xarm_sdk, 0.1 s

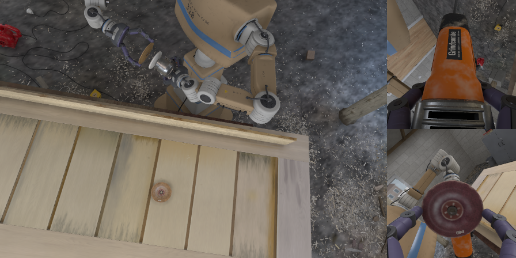R 412 40 1293, -35 93 -14, 68 15 -72, 93, tips 0 -54 146, 0 56 147. L 333 95 1194, -15 -84 -52, 76 24 -60, 51, tips 0 36 145, 0 -31 147. Camera 747 646 2216, -30 -24 -93, -79 60 10
right.set_servo_cartesian([412.2, 39.5, 1292.9, -101.3, -42.9, 28.5])
right.set_gripper_position(630)
right.move_thumb(0.0, -53.8, 146.0)
right.move_index(0.0, 56.2, 146.6)
left.set_servo_cartesian([332.6, 95.0, 1194.2, -130.7, 37.5, 142.3])
left.set_gripper_position(343)
left.move_thumb(0.0, 36.4, 144.9)
left.move_index(0.0, -31.2, 146.8)

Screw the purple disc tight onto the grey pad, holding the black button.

right.set_servo_cartesian([410.4, 44.3, 1292.5, -101.2, -42.9, 28.4])
right.set_gripper_position(528)
right.move_thumb(0.0, -43.5, 146.0)
right.move_index(0.0, 40.2, 147.6)
left.set_servo_cartesian([332.6, 95.9, 1197.4, -130.9, 37.4, 142.2])
left.set_gripper_position(240)
left.move_thumb(0.0, -0.3, 132.0)
left.move_index(0.0, 18.6, 120.2)
